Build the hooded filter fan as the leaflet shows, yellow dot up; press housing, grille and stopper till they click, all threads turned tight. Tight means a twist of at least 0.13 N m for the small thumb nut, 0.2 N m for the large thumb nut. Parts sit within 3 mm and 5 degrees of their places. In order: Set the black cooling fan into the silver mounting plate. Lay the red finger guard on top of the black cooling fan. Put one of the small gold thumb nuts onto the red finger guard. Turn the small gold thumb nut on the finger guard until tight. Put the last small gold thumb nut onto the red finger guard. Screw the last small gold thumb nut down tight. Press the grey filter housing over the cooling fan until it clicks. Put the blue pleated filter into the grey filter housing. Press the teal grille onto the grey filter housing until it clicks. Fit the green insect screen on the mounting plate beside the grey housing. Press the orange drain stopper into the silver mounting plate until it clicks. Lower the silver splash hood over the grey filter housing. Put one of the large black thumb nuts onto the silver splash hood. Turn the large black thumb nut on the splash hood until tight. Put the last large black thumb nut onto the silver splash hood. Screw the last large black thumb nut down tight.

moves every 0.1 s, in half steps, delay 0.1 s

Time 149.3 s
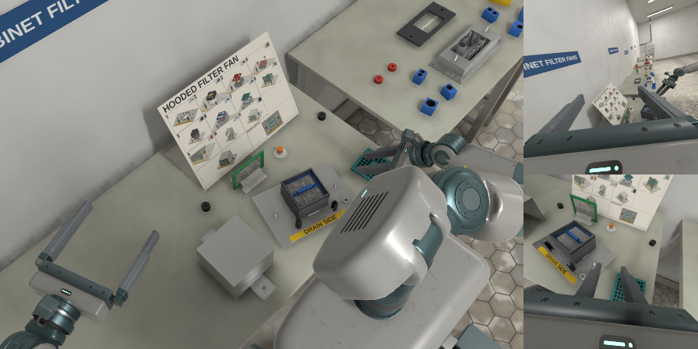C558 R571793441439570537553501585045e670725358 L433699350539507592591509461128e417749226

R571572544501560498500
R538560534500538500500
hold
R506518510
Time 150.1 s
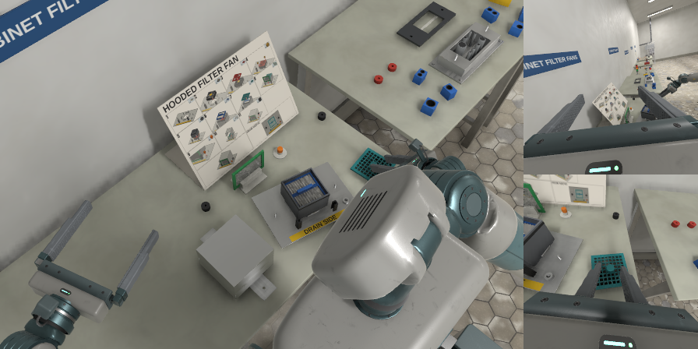C558 R585806449458570558581501558045e656747338 L433699350539507592591509461128e417749226

R495508509501500498500
R486524520
R482536527
R481540528e479526532
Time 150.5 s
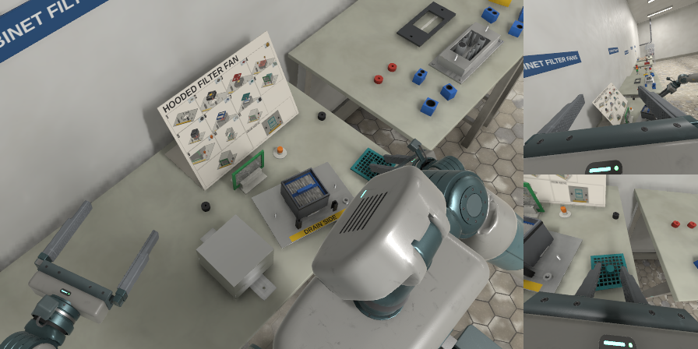C558 R585807450459570558581500558045e655748339 L433699350539507592591509461128e417749226

R487530522
R493518512
hold
hold
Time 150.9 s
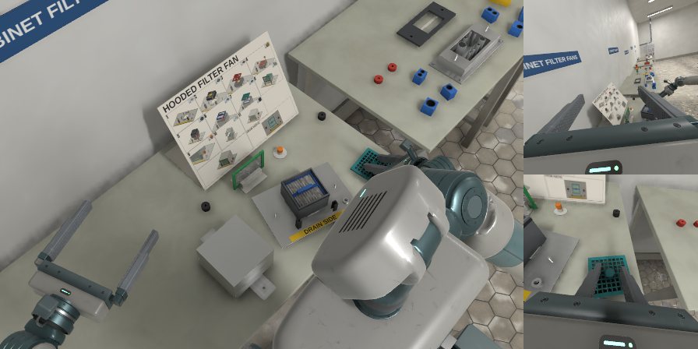C558 R582813454459571558581500558045e652752343 L433699351539507592591509461128e417749226

hold
R501498498500500500460
R500498500500500500460
R500498500500500500460
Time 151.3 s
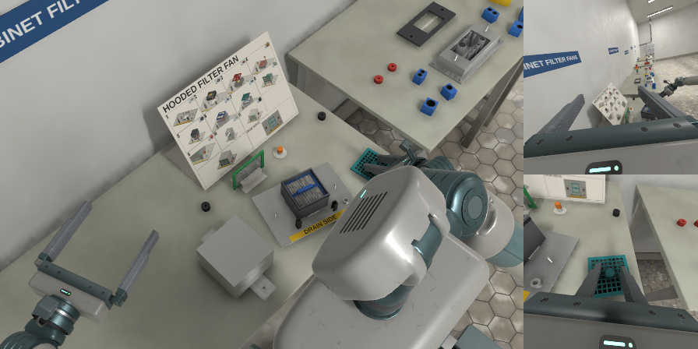C558 R582813454459571558581500558045e652752343 L433699350539507592591509461128e417749226

R501498498500500500490
R501498498500500500490
R501498498500500500490
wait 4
R498462496500494500500
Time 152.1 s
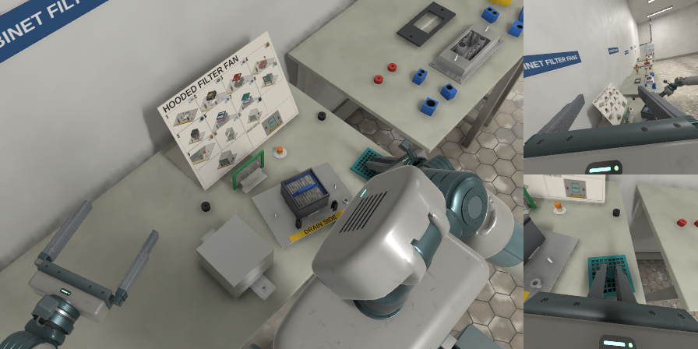C558 R582813455459571558581500558020e652752343 L433699350539507592591509461128e417749226

R491424492500486500500
R465392480500468500500
R433386463500450500500
R397404447500432500500e576380616
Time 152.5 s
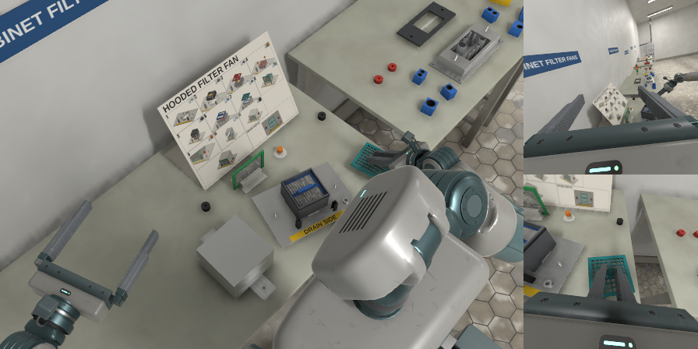C558 R579802453454571554576499565020e656747346 L433699350539507592591509461128e417749226

R372426434499422502500e559380641
R361448425499416502500e535388662
R356458421499414502500e511398676
R356464418499414502500
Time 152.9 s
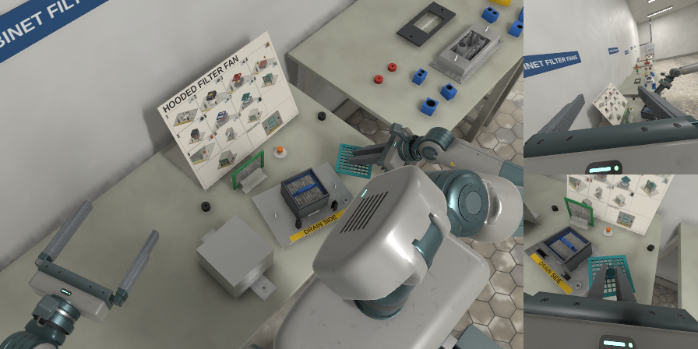C558 R560791443437571531544499590020e666729365 L433699350539507592591509461128e417749226

R359466420499416502500
R376474427499426502500
R395484438500440500500e439450647
R411492446500450500500e435462627
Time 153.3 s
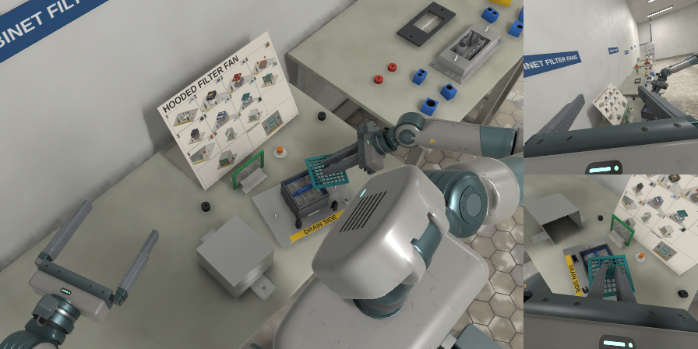C558 R539786431429571501502500600020e662717393 L433699351539507592591509461128e417750226

R429510456500460500500e438490594
R448532467500470500500
R467540478500480500500
R482530487
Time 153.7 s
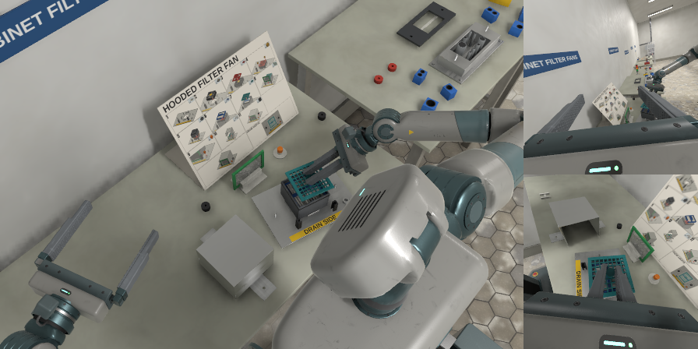C558 R528789425431571486481500598020e653714409 L433699351539507592591509461128e417749225

hold
R498504496500498500500
hold
hold
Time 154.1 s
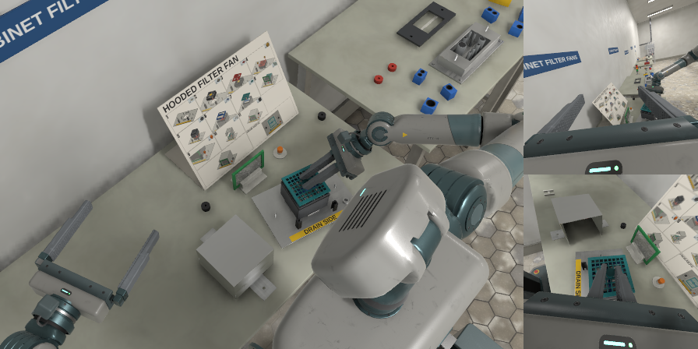C558 R526792424431571484478500597020e650719410 L433699350539507592591509461128e418749225

hold
R501500498
R503504499502500501500
R503508499
R503512499
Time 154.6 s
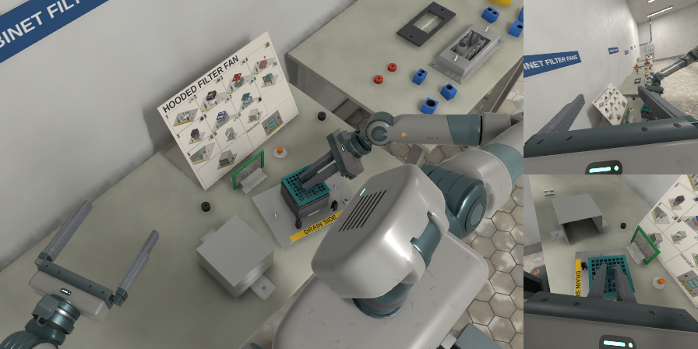C558 R526792424431571484477500597020e650719410 L433699350539507592591509461128e418749225

R501512498
R501512498
R501510498
R501510498
